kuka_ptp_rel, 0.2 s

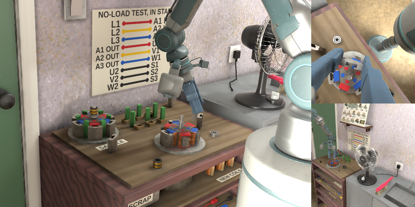R joints 11 36 113 -21 53 -24, 429 -147 151, -37 -21 -90, -48 87 -1, 47. Torso joints 304. Camera -204 929 604, 56 -75 -34, -79 -61 6

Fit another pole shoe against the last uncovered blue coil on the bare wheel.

PTP_REL {A1 1.08, A2 2.16, A3 1.75, A4 0.80, A5 -2.88, A6 4.46}
GRIP(37.3)
